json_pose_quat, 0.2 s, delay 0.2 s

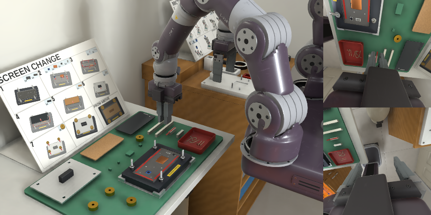R 345 -188 177, 0 0 -100, 0 -100 0, 94. L 427 58 90, -1 1 -100, 100 -4 -1, 13. Base. Camera -127 947 682, 47 -75 -47, -84 -54 1
{"right": {"position": [0.345, -0.188, 0.177], "rotation": [0.001, 1.000, 0.000, -0.001], "gripper": 0.094}, "left": {"position": [0.427, 0.058, 0.090], "rotation": [0.007, -0.722, -0.692, 0.000], "gripper": 0.013}, "base": [0.000, 0.000, 0.000]}

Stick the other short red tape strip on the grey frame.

{"right": {"position": [0.345, -0.188, 0.176]}, "left": {"position": [0.431, 0.042, 0.052], "rotation": [0.003, -0.704, -0.710, 0.001]}}
